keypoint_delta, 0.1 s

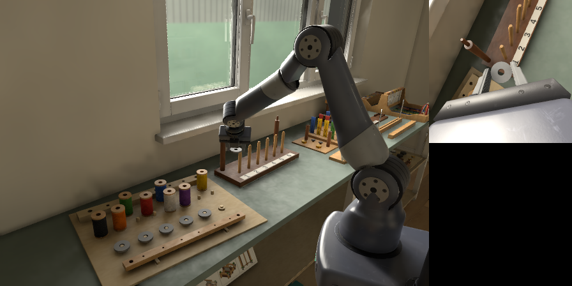R 86 477 1110, 9 79 61, 99 0 -15, 45. Base. Camera 649, 0 38 92, 100 -1 0

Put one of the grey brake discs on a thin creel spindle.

R514493542510499500490499503
